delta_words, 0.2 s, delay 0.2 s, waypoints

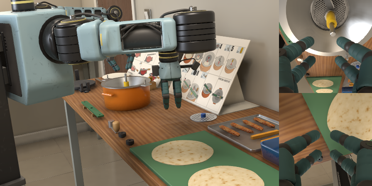R 71 355 1193, 0 100 0, 1 0 -100, 14, tips 19 -16 129, 19 15 129, -19 15 129, -19 -14 129. L -97 318 1658, 10 96 -25, 94 -1 33, 34, tips 19 25 131, 19 -25 131, -19 -25 131, -19 25 131. Base. Camera 490, -2 25 97, 100 8 0

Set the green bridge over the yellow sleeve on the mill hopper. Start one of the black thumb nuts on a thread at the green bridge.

R left 59 down 14 away 9 ccw 45 open 9t500496502i500505503m500504503r500495502 L left 100 down 3 near 16 tipaway 4 ccw 1 close 1t500500500i500500500m500500500r500500500 B500500500
